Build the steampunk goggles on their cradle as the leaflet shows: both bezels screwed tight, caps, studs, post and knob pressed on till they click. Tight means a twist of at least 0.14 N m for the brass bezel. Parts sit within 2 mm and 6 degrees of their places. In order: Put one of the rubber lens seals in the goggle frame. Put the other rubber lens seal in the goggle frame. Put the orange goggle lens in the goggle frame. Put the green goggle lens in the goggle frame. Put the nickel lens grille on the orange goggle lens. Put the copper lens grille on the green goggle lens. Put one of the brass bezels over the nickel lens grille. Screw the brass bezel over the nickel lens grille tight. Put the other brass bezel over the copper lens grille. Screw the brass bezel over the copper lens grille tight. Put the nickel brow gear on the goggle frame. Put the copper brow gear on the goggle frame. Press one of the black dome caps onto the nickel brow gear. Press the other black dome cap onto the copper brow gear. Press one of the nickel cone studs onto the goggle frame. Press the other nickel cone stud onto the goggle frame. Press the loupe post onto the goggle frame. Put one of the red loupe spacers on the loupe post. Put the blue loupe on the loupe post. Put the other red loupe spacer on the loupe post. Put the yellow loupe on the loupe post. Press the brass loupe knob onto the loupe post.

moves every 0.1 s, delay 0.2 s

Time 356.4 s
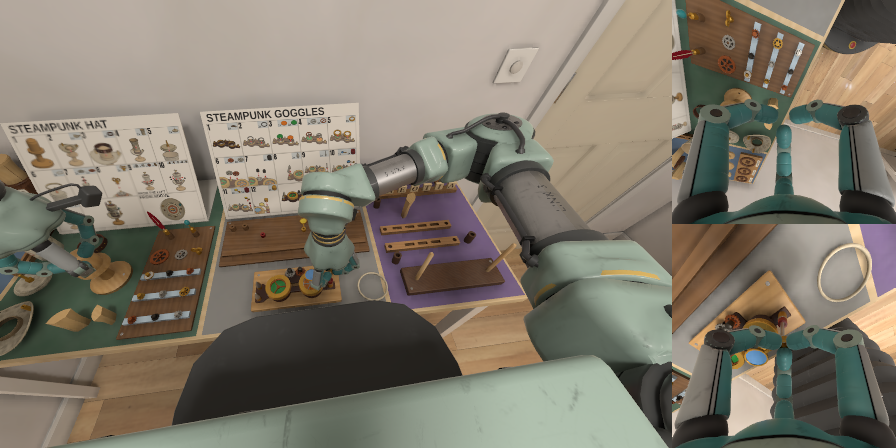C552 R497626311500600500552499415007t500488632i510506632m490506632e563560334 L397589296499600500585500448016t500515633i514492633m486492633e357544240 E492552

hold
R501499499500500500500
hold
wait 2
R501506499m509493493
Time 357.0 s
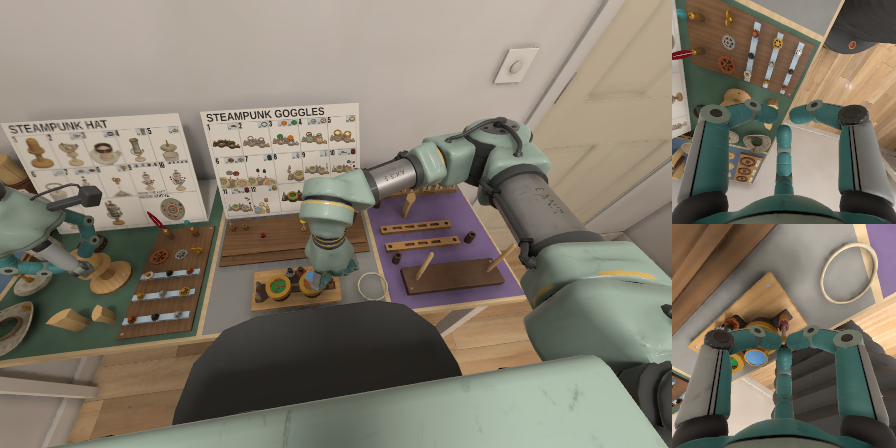C552 R497628312500600500552500414007t500488632i510506632m490506632e563561333 L397589296499600500585500448016t500515633i514492633m486492633e357544240 E492552

R501513499
R501519499
R501518499
R501513499
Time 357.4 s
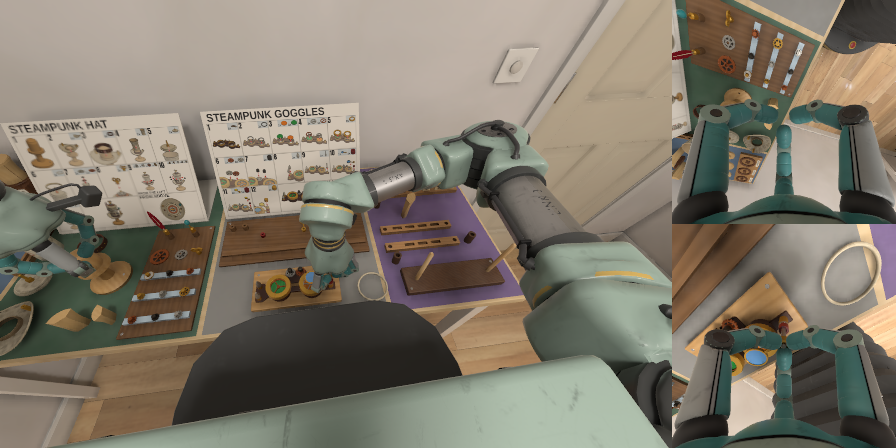C552 R497630312500600500552500414007t500488632i510506632m490506632e563563333 L397589296499600500585501448016t500515633i514492633m486492633e357544240 E492552

hold
hold
hold
hold
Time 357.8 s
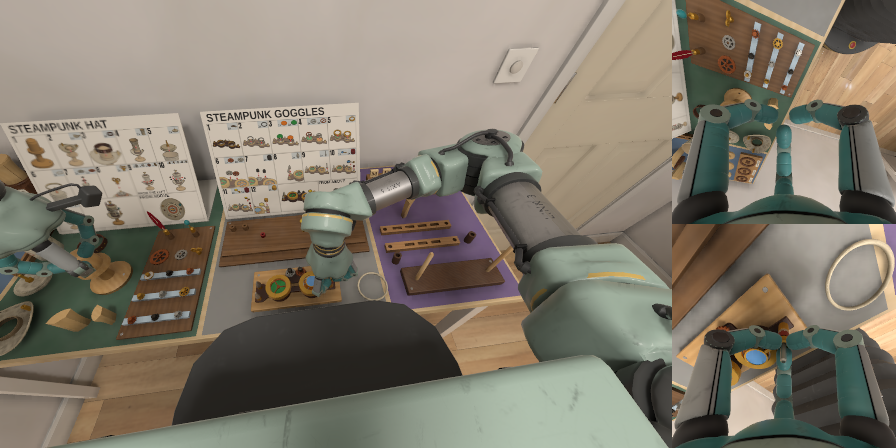C552 R497635312500600500552500414007t500488632i510506632m490506632e563566333 L397589296499600500585500448016t500515633i514492633m486492633e357544240 E492552

Rt500504497i496497497m504496496 L507499505t500502500i501499500m499499500
R502498499t500501500i499500500m501500500 L513500512
R502491499t500498500i501501500m499501500 L525505524
R502482499t500497500i503502500m497502500 L535510534500499500500
R501467499t500496500i504502500m496502500 L544515543
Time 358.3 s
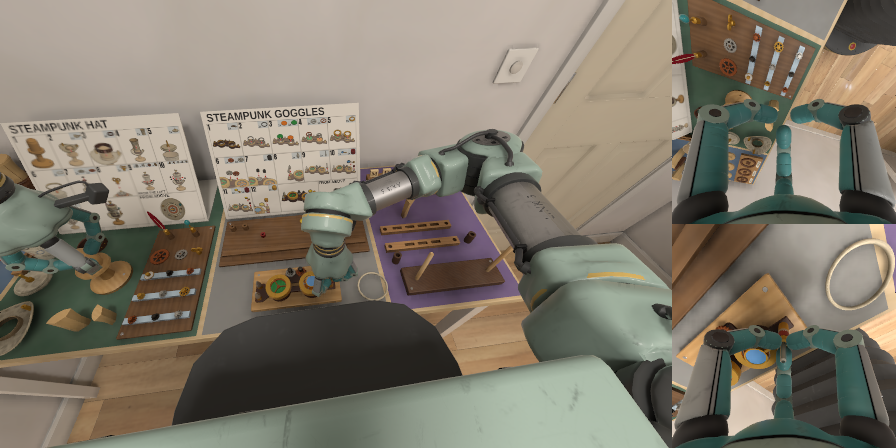C552 R497635312500600500552500414008t500488632i510506632m490506632e563566333 L399589298499600500585500448018t500517633i515491633m486491633e358544242 E492552

R501454500m496502500 L548517548
R502442499t500498500 L551519551
R505435499 L551520551
R515435500i501500501 L552520551501499499500
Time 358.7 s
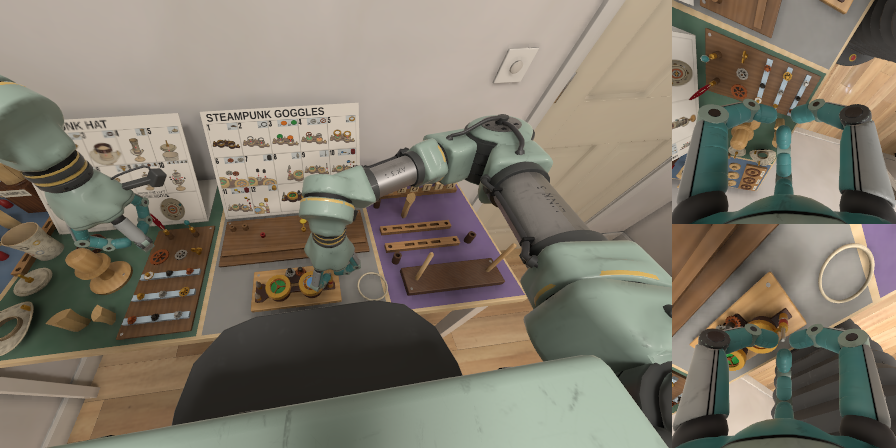C552 R497624311500600500552500414015t500484632i513508632m487508632e563560333 L412595312499600499586500449019t500517633i515491633m485491633e363543260 E492552

R527440502 L552520551
R543452504 L552519551
R556465505 L552520551501499500500
R565476506m500500501 L550524549e551519549
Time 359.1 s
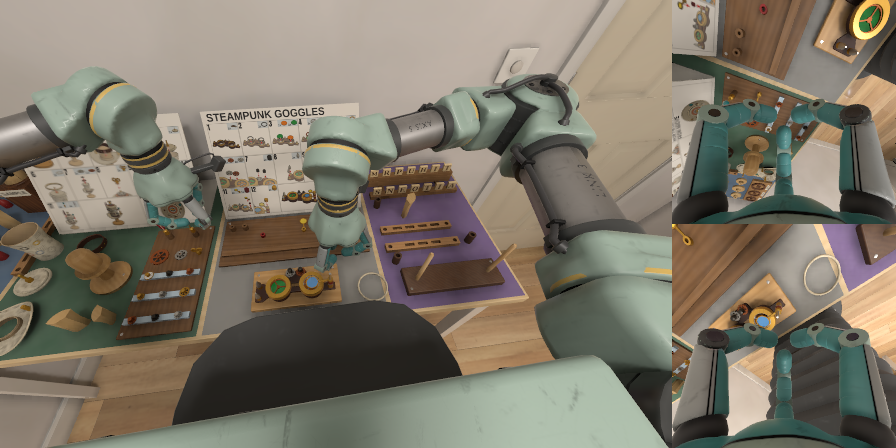C552 R502604312500600500551500414017t500484632i514508633m486508632e568546333 L428602330500600499586500449019t500517633i515491633m485491633e374546281 E492552

R568482507 L546531545
R569485507 L534545533
R569487507 L521558520501499500500
R568487507 L509565509
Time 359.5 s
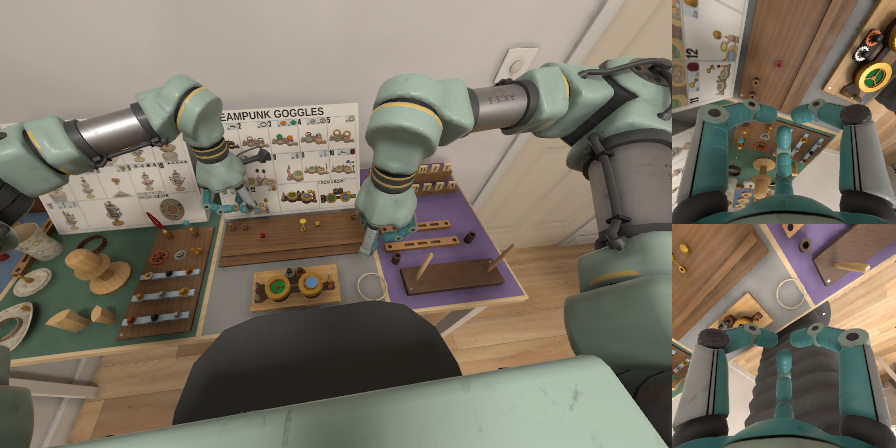C552 R522596315499600500552501414017t500483632i514508633m486509633e588539326 L444610346500600499587500450019t500517633i515491633m485491633e389551297 E492552

R567487507 L502564502
R564487506 L500553499
R559489506 L499540498
R547491504 L500523499
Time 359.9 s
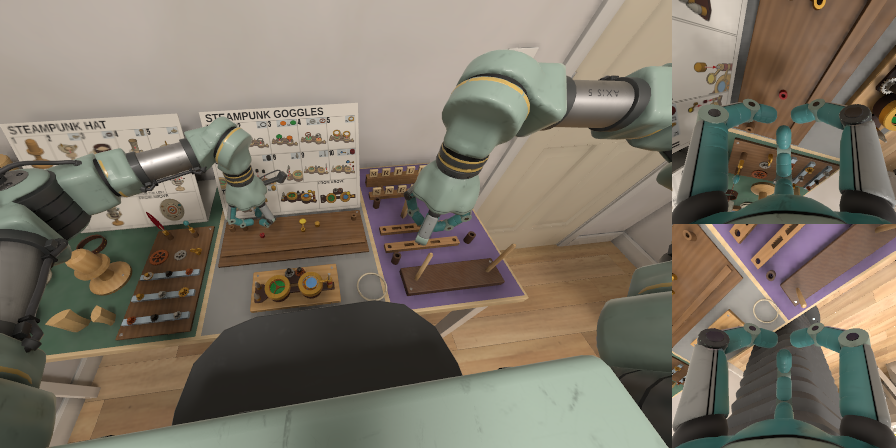C552 R544592318499600500552500414017t500483632i514508633m486509633e611537312 L447631350500600499587500451019t500517633i515491633m485491633e396563302 E492552

R534493503
R520495502
hold
hold
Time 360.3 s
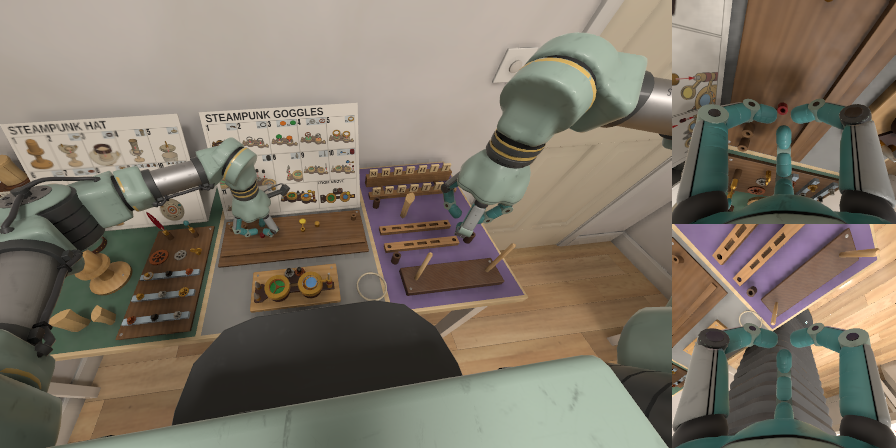C552 R559590320499600500552500414017t500483632i514508633m486509633e625538298 L447639350500600500587500451019t500517633i515491633m485491633e397570301 E492552

hold
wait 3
R498498498 L498499498
R497498498 L497499498
hold
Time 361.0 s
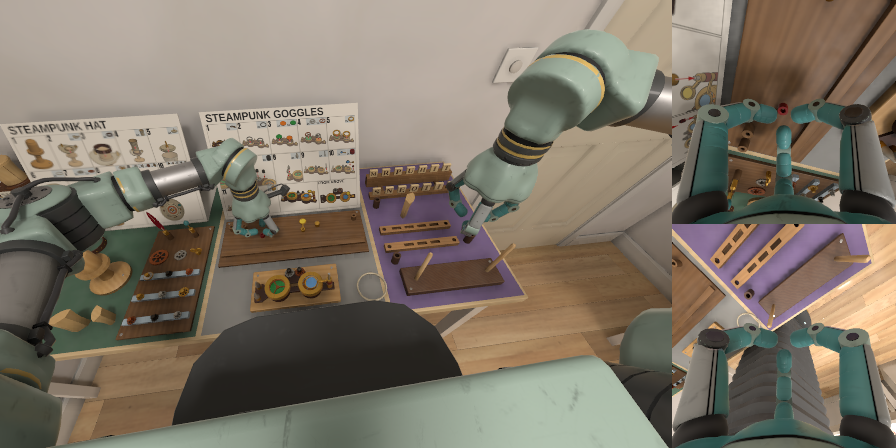C552 R561589320500600500552500414017t500483632i514508633m486509633e626538296 L447639350500600500587500451019t500517633i515491633m485491633e397570301 E492552

L498499499
hold
hold
L499505499
L499511500
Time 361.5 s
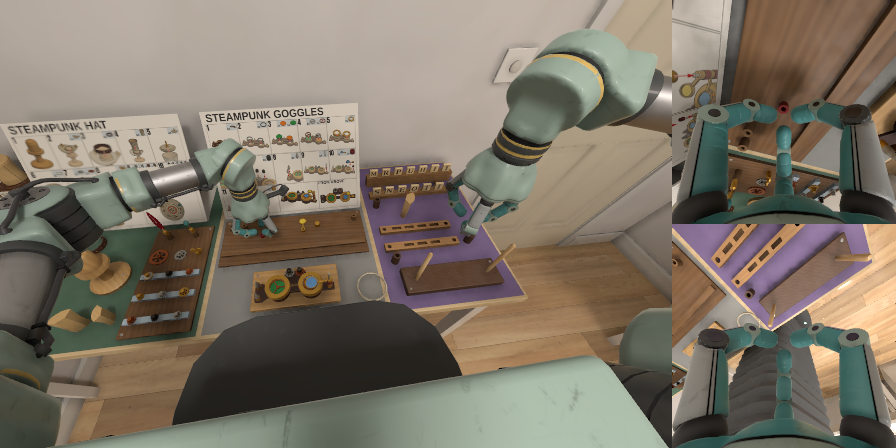C552 R560589320500600500552500414017t500483632i514508633m486509633e626538297 L447639350500600500587500451019t500517633i515491633m485491633e397570301 E492552

L499516499
L500515499
L500511499
hold
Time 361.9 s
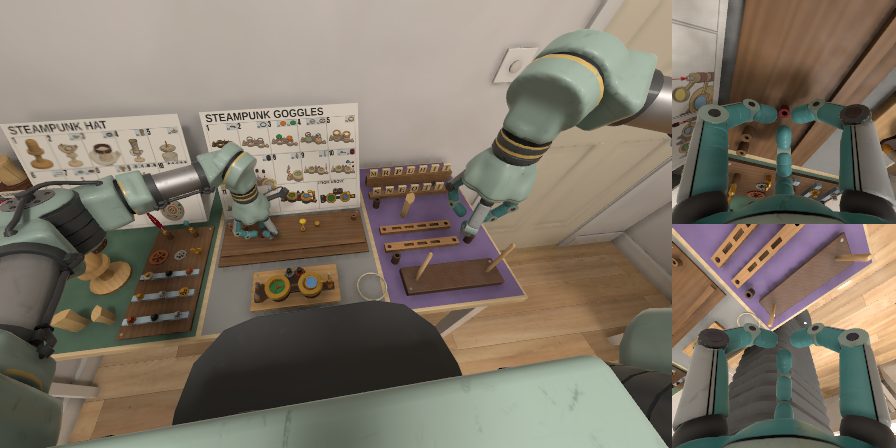C552 R560589320500600500552500414017t500483632i514508633m486509633e626538297 L446642350500600500587500451019t500517633i515491633m485491633e397571301 E492552

L499501499
hold
hold
Lt500495500i495503500m505503500
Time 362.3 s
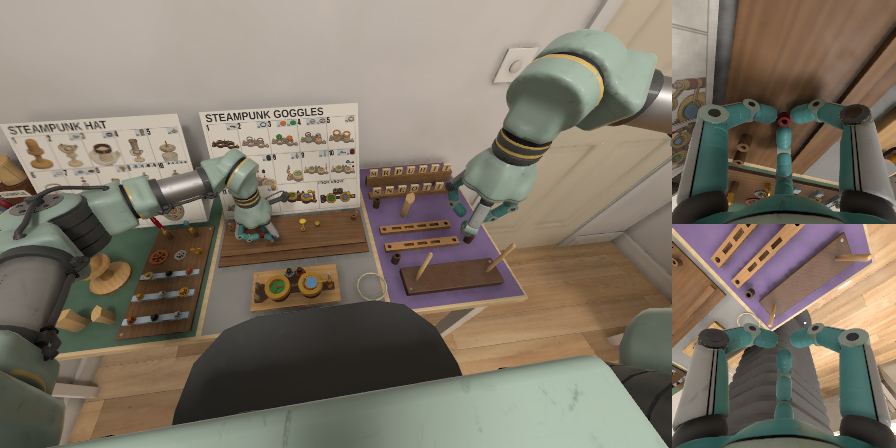C552 R560589320500600500552500414017t500483632i514508633m486509633e626538297 L446645350500600500587500451019t500517633i515491633m485491633e398573301 E492552

hold
Lt500495500
Lt500498500
Lt500498498i496502497m504503497
Lt500496496i493504494m507505494
L499495499t500494495i491506492m510506492e501503500
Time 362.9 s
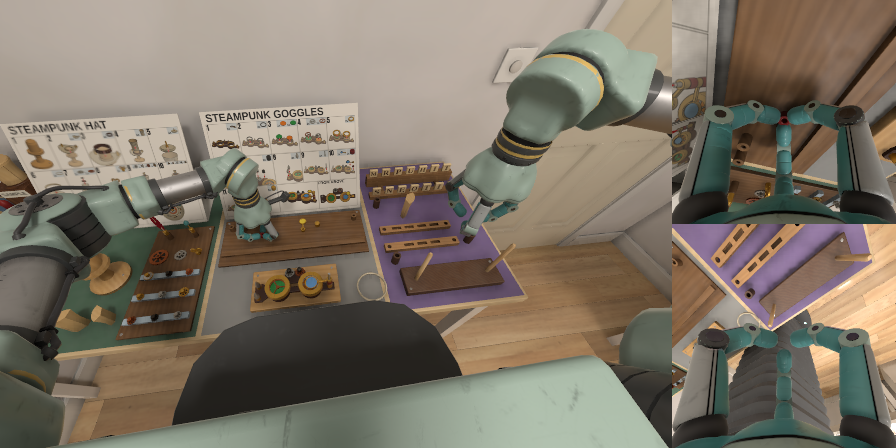C552 R560589320500600500552500414017t500483632i514508633m486509633e626538297 L446645350500600500587500451011t500513633i511493634m489493634e398573301 E492552

L499488499i492505494m509505493
L500475499500495500500
L500461499500487500500t500495497
L503448497500472500500
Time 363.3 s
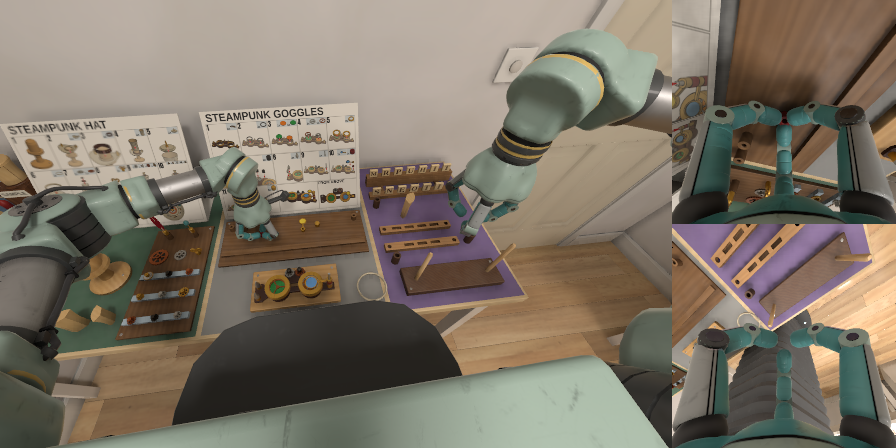C552 R560589320500600500552500414017t500483632i514508633m486509633e626538296 L446644350500600500587500451009t500513632i511494632m490494632e397573300 E492552

L506440493500454500500
L517445485500440500500
L530461474500433500500e508500505
L543478464500431500500e518516508
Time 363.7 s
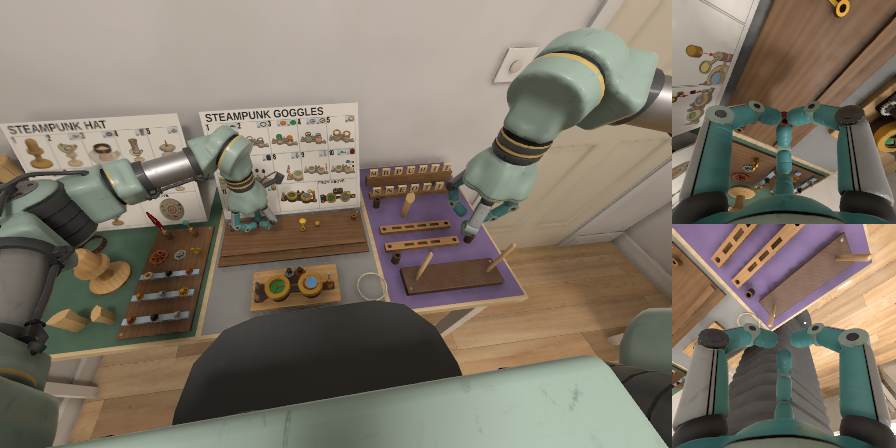C552 R560589320500600500552500414017t500483632i514508633m486509633e626538296 L447630350500600500597500475009t500513632i511494632m490494632e396566301 E492552

L551490457500430500500
L554496455500429500500
L555498454500428500500
L556499453500428500500
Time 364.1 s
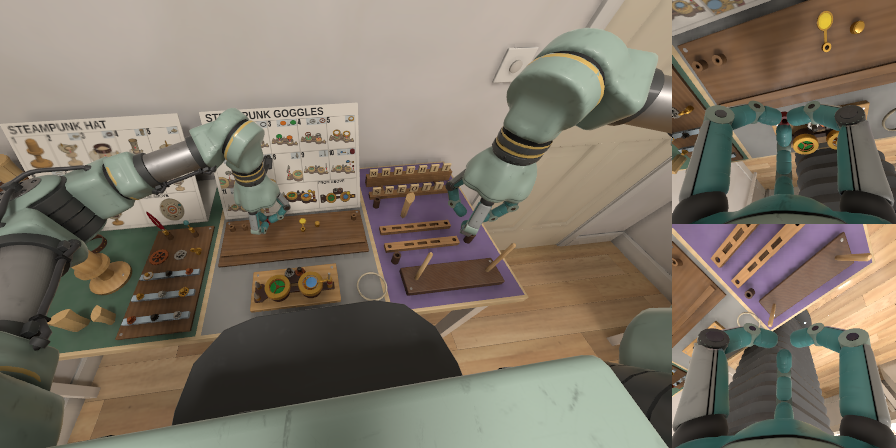C552 R560589320500600500552500414017t500483632i514508633m486509633e626538297 L459620340500600500588500548009t500513632i511494632m490494632e400568303 E492552

L556499453500428499500e549534510
L555499454500429499500e551533508
L552500456500432499500e550523508
L544502463500443500500e543512508
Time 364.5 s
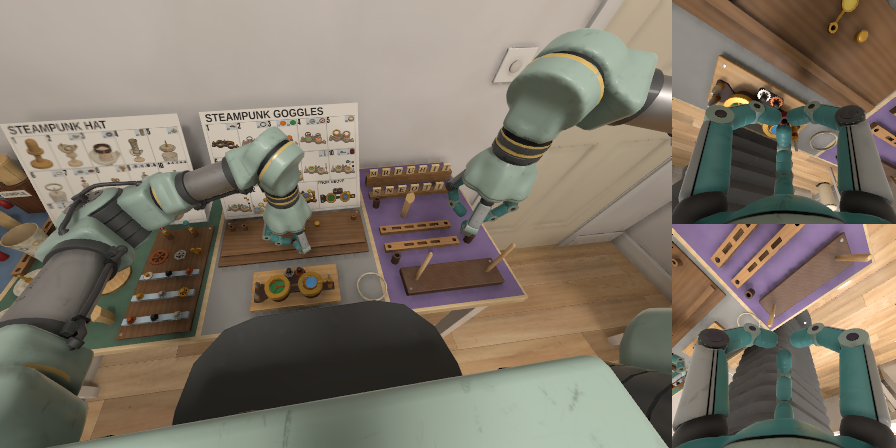C552 R560589320500600500552500414017t500483632i514508633m486509633e626538297 L478620326499600500526500597009t500513632i511494632m490494632e413578307 E492552

L532507472500461500500e530506505
L520509482499478500500e518503503
Le508504500
L503503495
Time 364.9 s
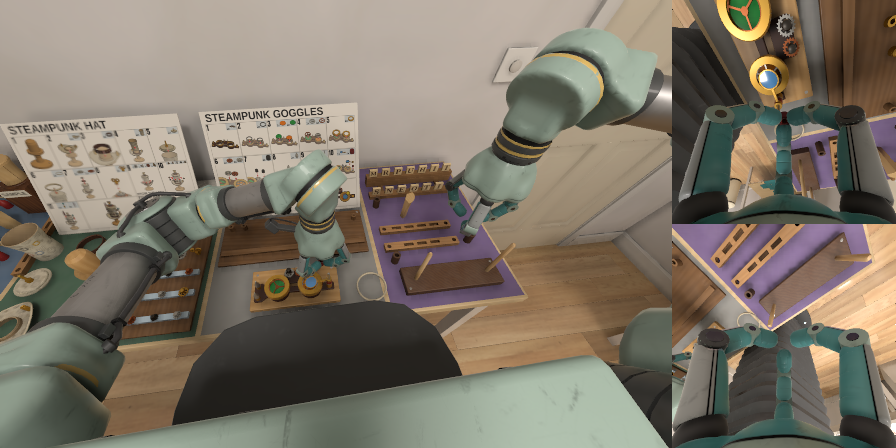C552 R560589320500600500552500414017t500483632i514508633m486509633e625538297 L493621314499600500461499592009t500513632i511494632m490494632e427584310 E492552

hold
hold
hold
L500505499e498500500
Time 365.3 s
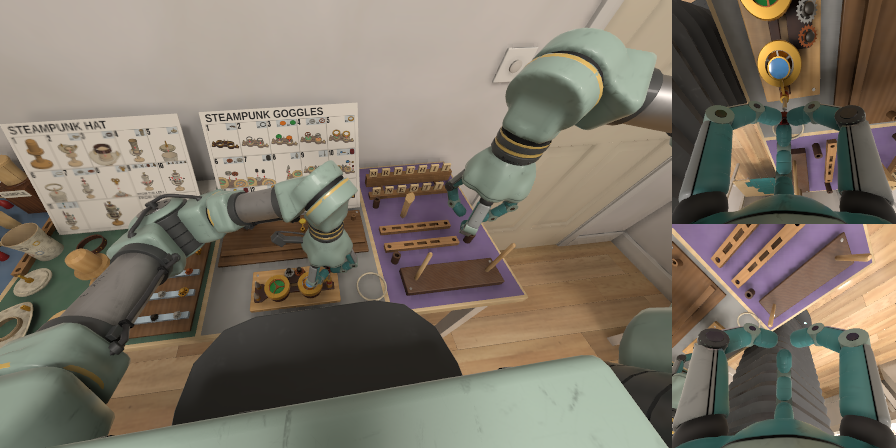C552 R560589320500600500552500414017t500483632i514508633m486509633e626538297 L496623311500600499453500588009t500513632i511494632m490494632e429585310 E492552

L500511499e496499500
L499514500
L499512499
L499508499
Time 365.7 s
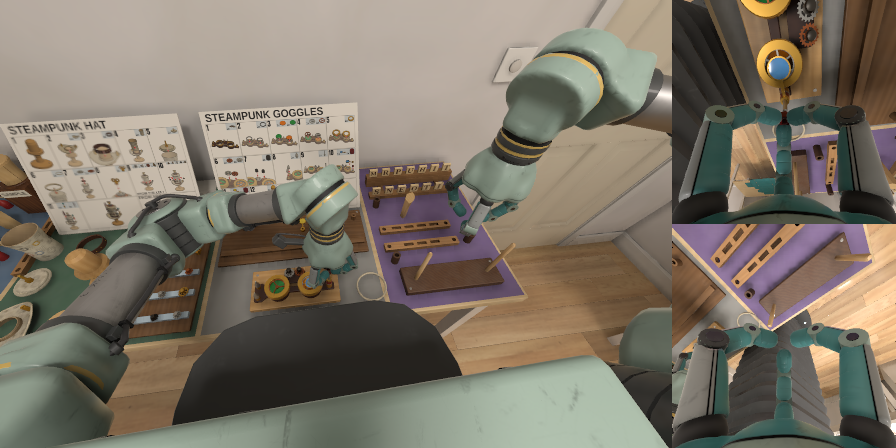C552 R560589320500600500552500414017t500483632i514508633m486509633e626538297 L496625311500600499453500588009t500513632i511494632m490494632e429585310 E492552

hold
hold
hold
hold
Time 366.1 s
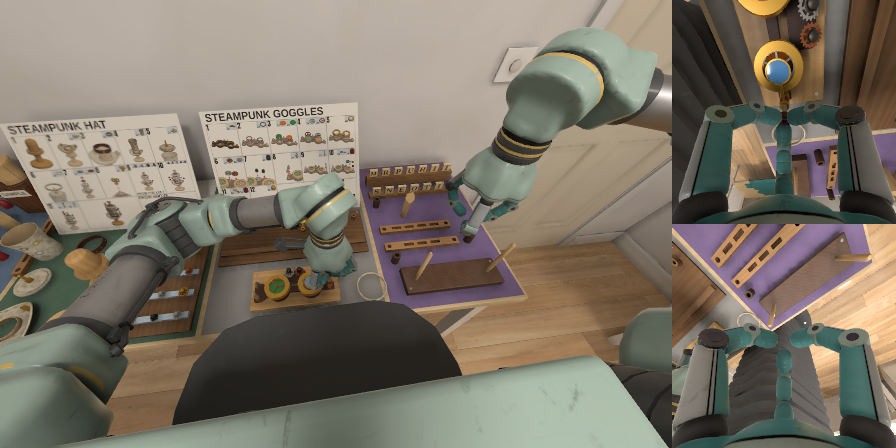C552 R560589320500600500552500414017t500483632i514508633m486509633e626538297 L496628311500600499453500588009t500513632i511494632m490494632e428586309 E492552

L499504499e498499500
L499509499e497501499
L499512499501499500500e497503498
L499512499e497503498
L499508499e498502499
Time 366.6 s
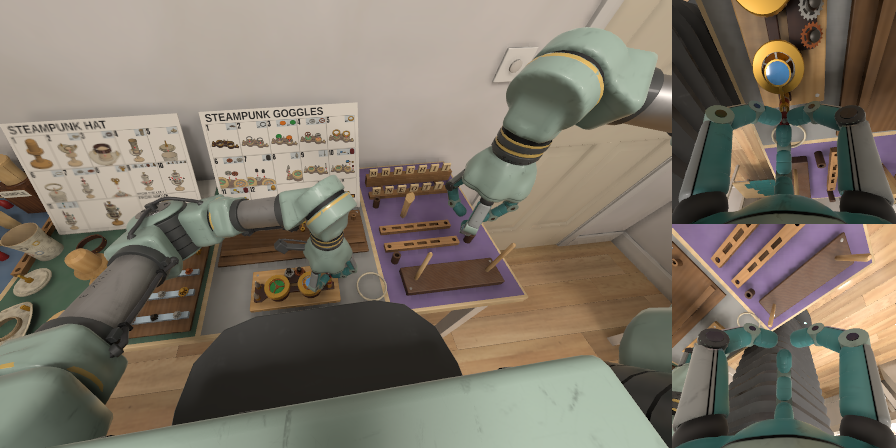C552 R560589320500600500552500414017t500483632i514508633m486509633e626538297 L496630311500600500453500588009t500513632i511494632m490494632e427586309 E492552

hold
hold
hold
hold
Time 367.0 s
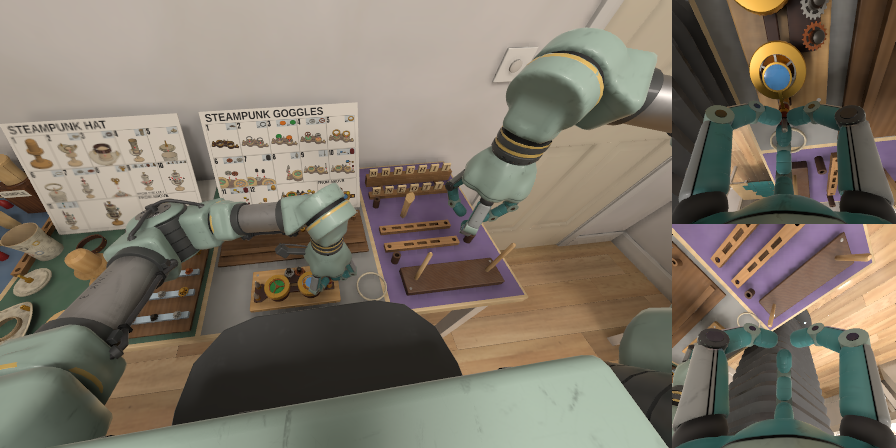C552 R560589320500600500552500414017t500483632i514508633m486509633e626538297 L496632312500600500453500588009t500513632i511494632m490494632e427586309 E492552

Lt500497498i496502498m504503497
Lt500499500i499500500m501500500
Lt500502500i501499500m499499500
Lt500503500i503499500m498499500
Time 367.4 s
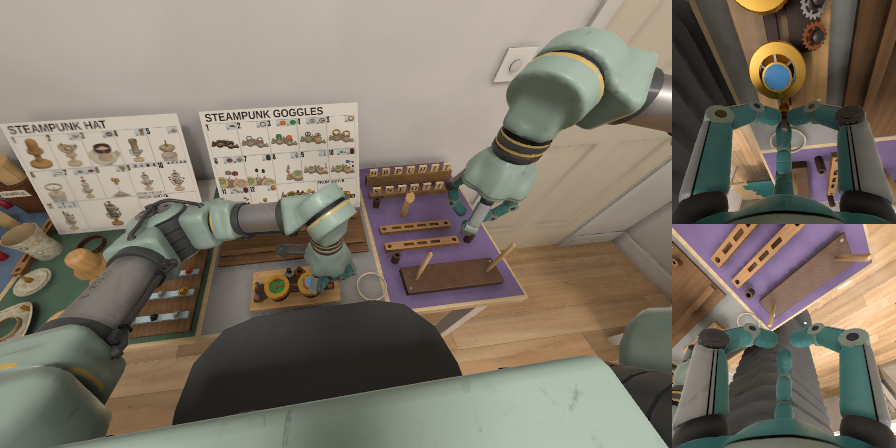C552 R560589320500600500552500414017t500483632i514508633m486509633e626538297 L496632312500600500453500588009t500513632i511494632m490494632e427586309 E492552

Lt500504499i503498499m497498499
Lt500508500i507496500m492496500
Li507496500m492496500
Lt500505501
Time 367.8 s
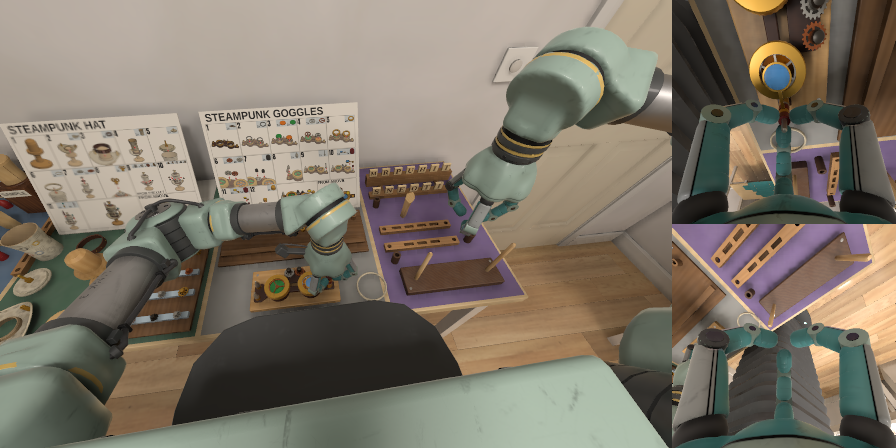C552 R560589320500600500552500414017t500483632i514508633m486509633e626538297 L496632312500600500453500588015t500516632i514492632m487492632e427586309 E492552

hold
hold
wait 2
L499501499500502500500
L499503499500506500500
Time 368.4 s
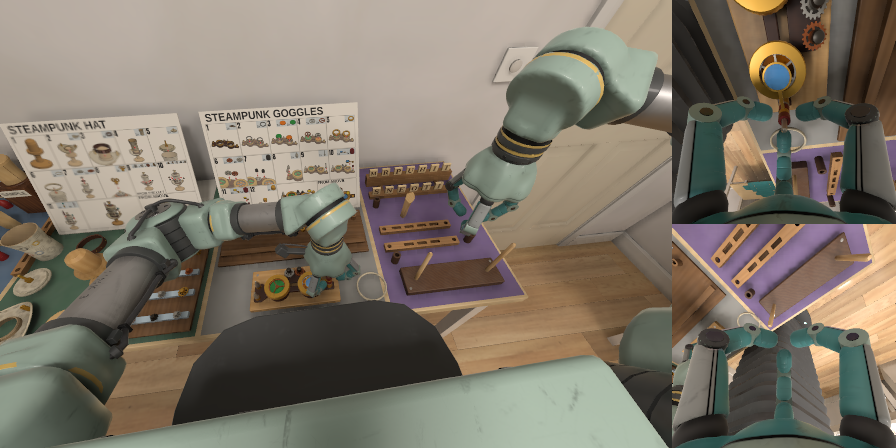C552 R560589320500600500552500414017t500483632i514508633m486509633e626538297 L496632312500600500453500588030t500523633i520489632m480489632e427586309 E492552

L499505499500512500500e497493502
L499507499500518500500e496484505
L499506500500524500500e495479507
L499504500500528500500e496481506
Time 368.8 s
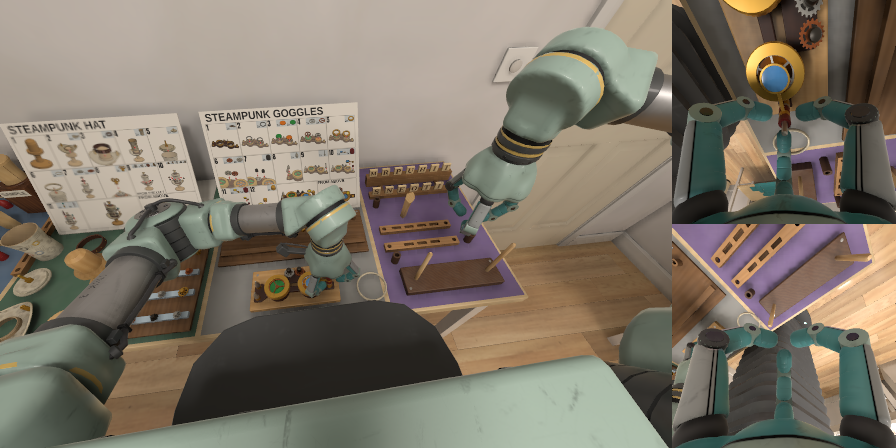C552 R560589320500600500552500414017t500483632i514508633m486509633e626538297 L496634312500600500460500592030t500523633i520489632m480489632e427586309 E492552

L499502499500526499500e497487504
L499500499500519499500
L499499499500512499500
L499499499500508500500
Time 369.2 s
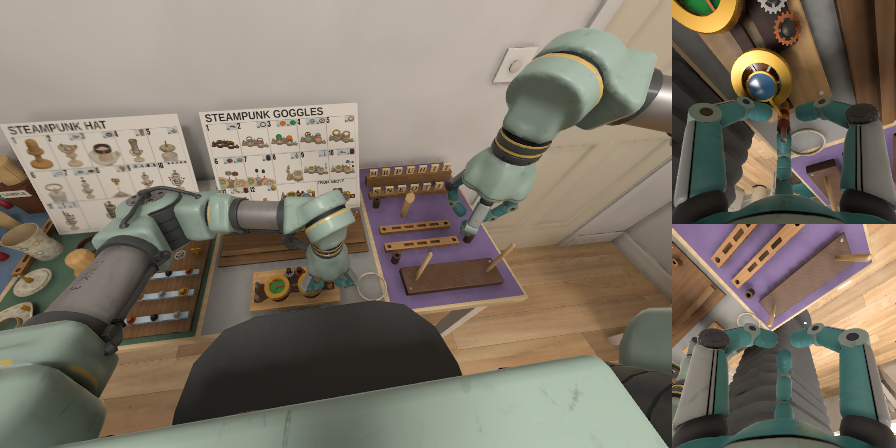C552 R560589320500600500552500414017t500483632i514508633m486509633e626538297 L495636312500600500490500599030t500523633i520489632m480489632e425579311 E492552

L499499498500505500500
L499499499500503500500
hold
hold
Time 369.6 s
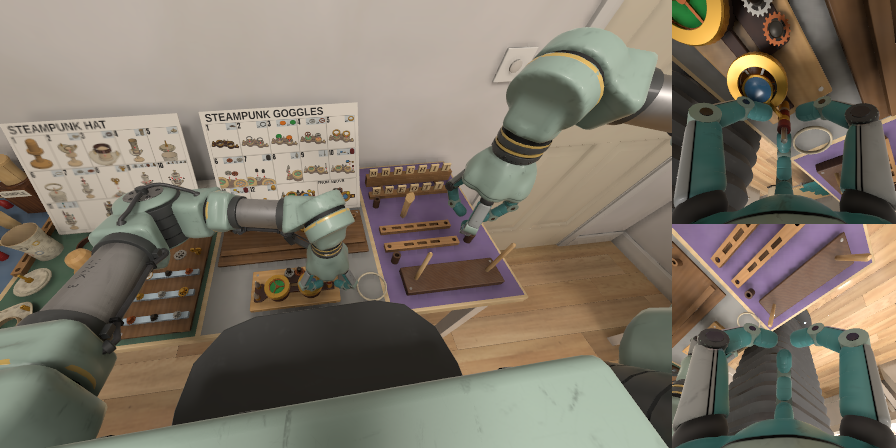C552 R560589320500600500552500414017t500483632i514508633m486509633e626538297 L495636312500600500497500600030t500523633i520489632m480489632e425579311 E492552

hold
L499499499500502500500
L499499499500503500500
hold
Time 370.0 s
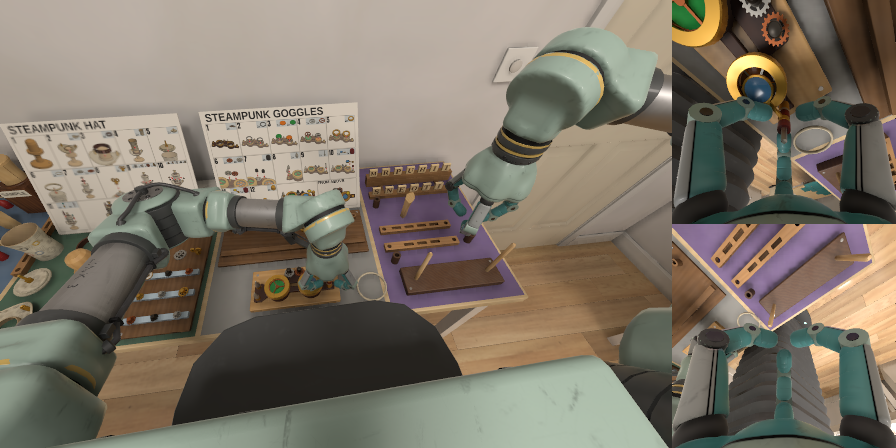C552 R560589320500600500552500414017t500483632i514508633m486509633e626538297 L495636312500600500498500600030t500523633i520489632m480489632e425579311 E492552

hold
hold
hold
L500497499
L500490499
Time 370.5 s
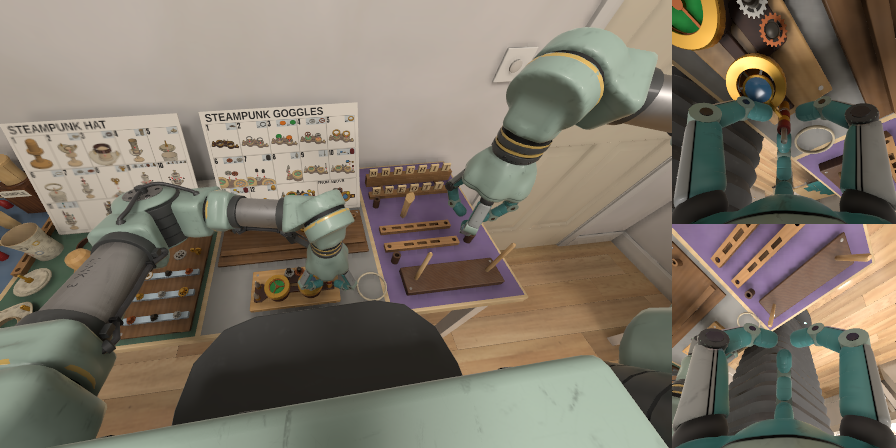C552 R560589320500600500552500414017t500483632i514508633m486509633e626538297 L495636312500600500500500600030t500523633i520489632m480489632e425578311 E492552

L499481499500501500500
L497467503500504500500
L493458510500508500500
L486462528500512500500
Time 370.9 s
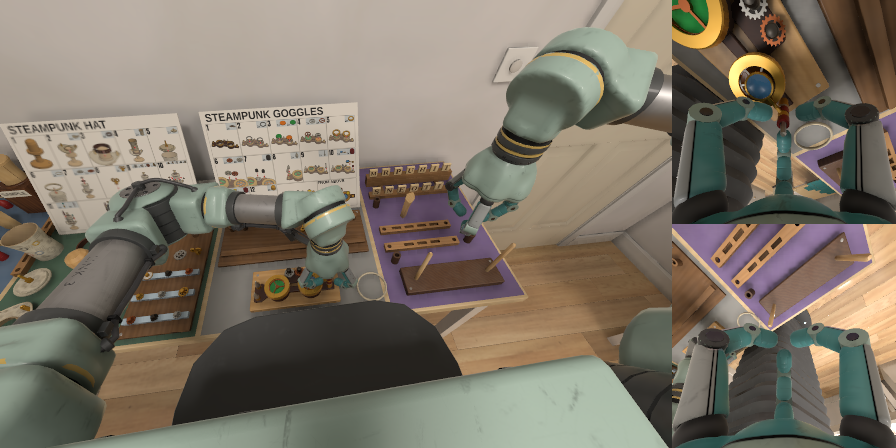C552 R560589320500600500552500414017t500483632i514508633m486509633e626538297 L495632312500600500501500600030t500523633i520489632m480489632e425577312 E492552

L479473544500515500500
L472486557500516500500
L470493562500517500500
L468497564501517500500
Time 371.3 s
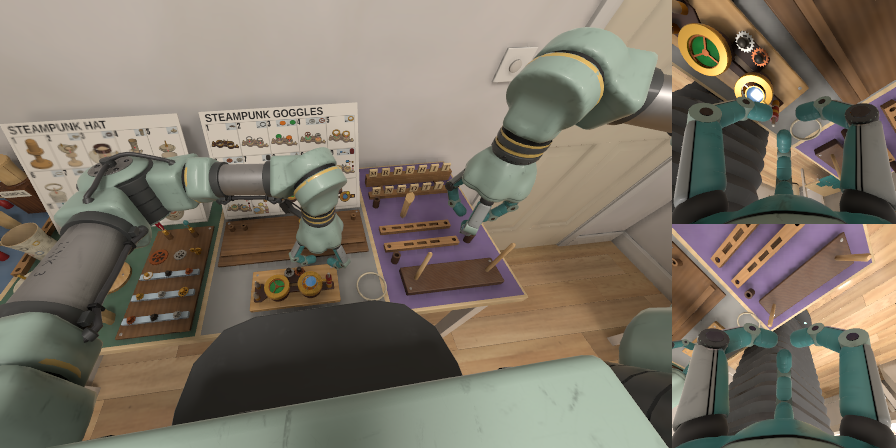C552 R560589320500600500552500414017t500483632i514508633m486509633e625538297 L491622321500600500514500599030t500523633i520489632m480489632e422566313 E492552

L469500564501517500500
L470507561501517500500e499496500
L473518555501517500500
L481533539501516500500
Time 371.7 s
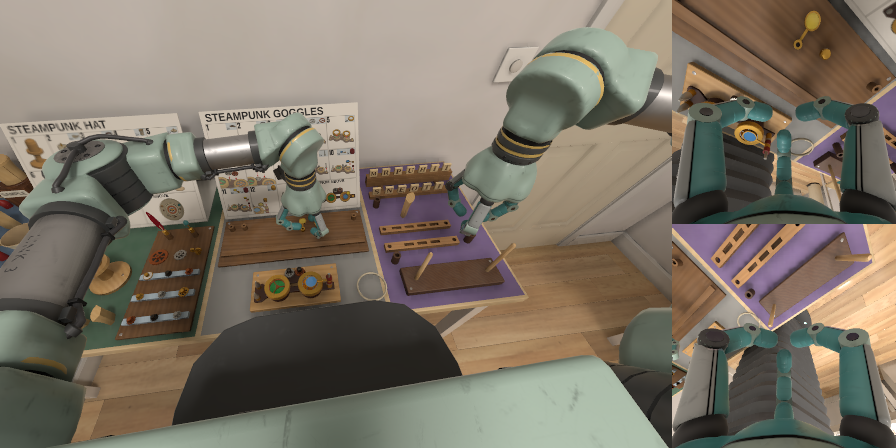C552 R560589320500600500552500414017t500483632i514508633m486509633e626538297 L481621342500600499533501595030t500523633i520489632m480489632e417559313 E492552

L488544522501515500500
L495544508501511500500
L498535501
L499521499
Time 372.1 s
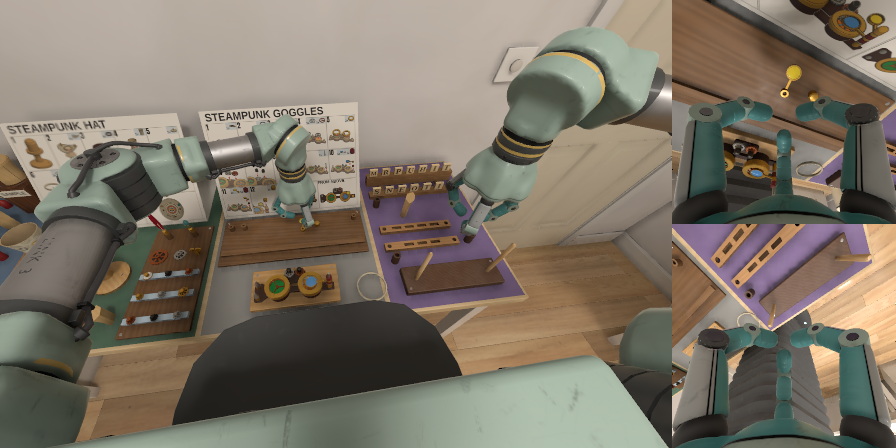C552 R560589320500600500552500414017t500483632i514508633m486509633e626538296 L475632355500600499549501587030t500523633i520489632m480489632e419562313 E492552

hold
hold
hold
hold
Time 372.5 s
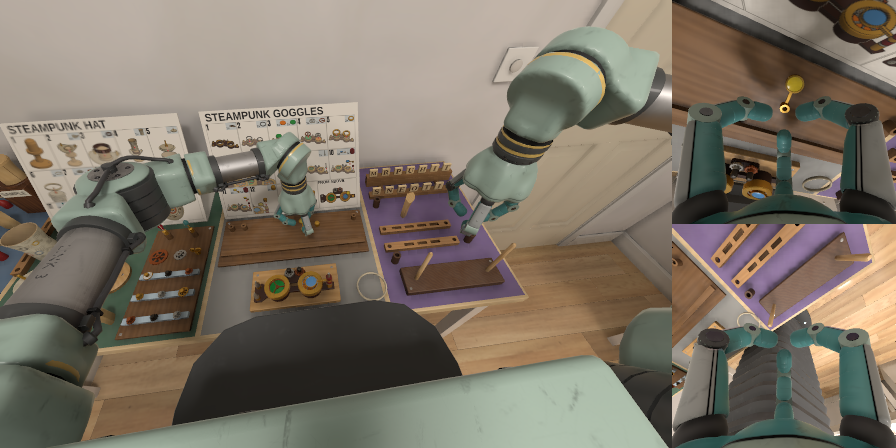C552 R560589320500600500552500414017t500483632i514508633m486509633e626538297 L475639355500600500552500585030t500523633i520489632m480489632e420568312 E492552

L500502498t500495500i497502500m504502500
L500506498i496502500
L499510499m504502500
L499513499t500499499i498501499m502501499
L499512499t500496497i494503496m506504496
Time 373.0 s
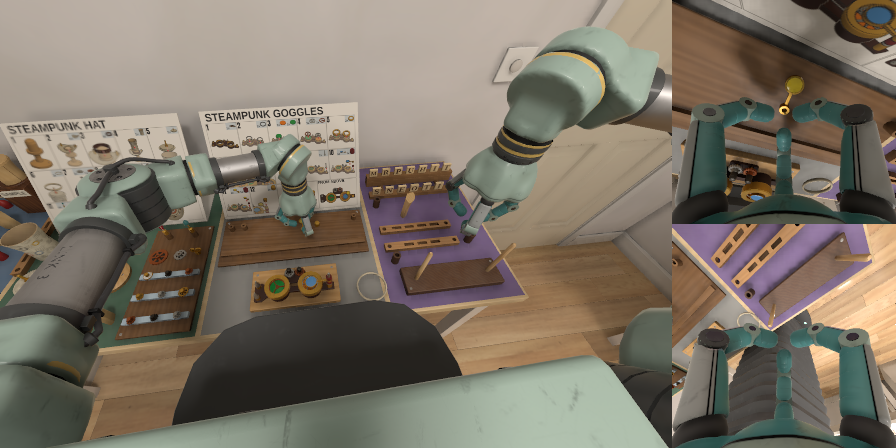C552 R560589320500600500552500414017t500483632i514508633m486509633e626538297 L475640355500600500552500585023t500519633i517490632m483490633e420569312 E492552

L499510499t500500499i498501499m502501499
L500506499t500497499i495503498m505503498
Lt500503502i502498502m498499502
Lt500499500i499500500m501501500
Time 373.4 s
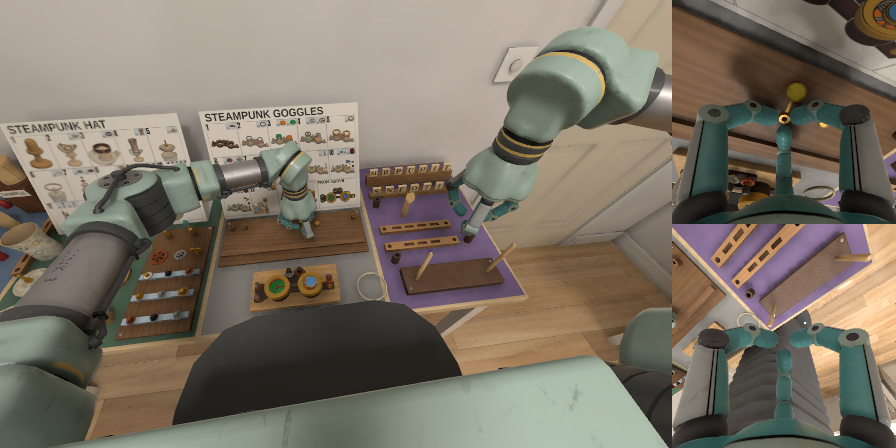C552 R560589320500600500552500414017t500483632i514508633m486509633e626538297 L475645356500600500552500585016t500516631i513492630m487492630e421571312 E492552

Lt500501501i503498502m497498502
Lt500500501
Lt500501501
Lt500495501i497502501m503502501
hold
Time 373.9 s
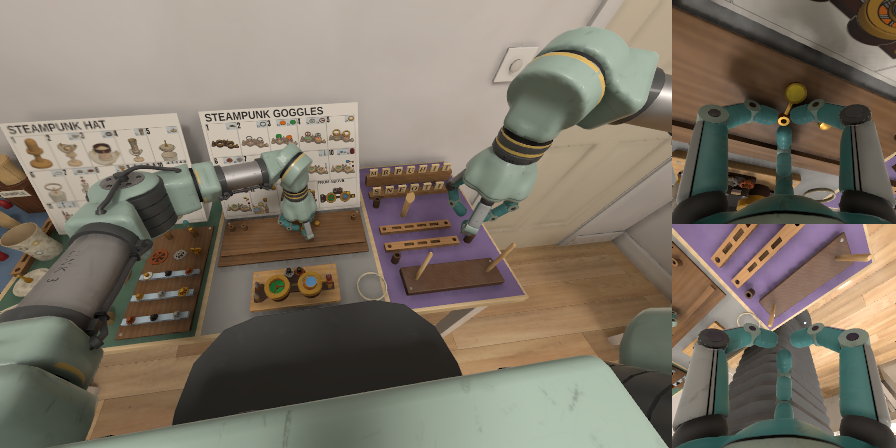C552 R560589320500600500552500414017t500483632i514508633m486509633e626538297 L475645356500600500552500585017t500517632i514491632m486492632e421572312 E492552

Lt500495500m504502500
Lt500495500i496503500m505503500
Lt500500499i500501500m502501500
Lt500498498i496502497m504502497
